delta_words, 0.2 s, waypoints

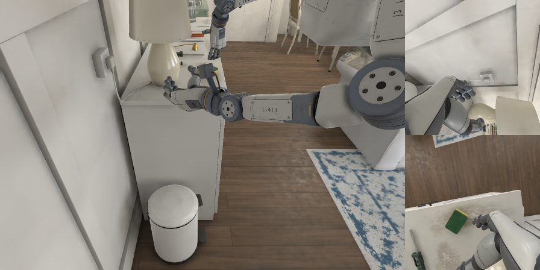R 37 339 1124, -51 50 70, 42 85 -30, 93, tips 15 -7 124, 21 101 126, 4 101 126, -13 102 122, -28 101 104. L -55 277 637, -19 -17 97, 86 -50 9, 49, tips 15 -15 125, 21 -79 125, 4 -79 125, -12 -80 122, -27 -82 109. Camera 1360, 1 60 80, 100 -2 0

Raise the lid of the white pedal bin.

R left 1 down 9 away 5 tipnear 6 cw 7 tipleft 3 close 1t500500500i500500500m500499500r500500500l500500500 L right 11 down 15 away 9 tipaway 1 tipright 5 open 1t500500500i500500500m500500500
